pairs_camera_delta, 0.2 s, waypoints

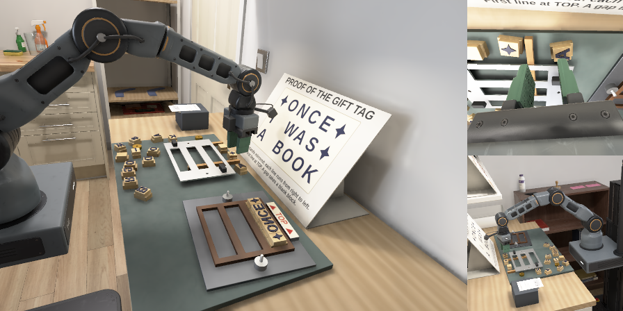R 12 -28 807, -8 89 44, 57 41 -71, 34. Base. Camera 421, 8 -89 -45

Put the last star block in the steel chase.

position x=-12 y=-17 z=+52 rotation rx=-1.5 ry=+18.6 rz=+9.2 | base forward=+1 left=+0 turn_left=+0.0
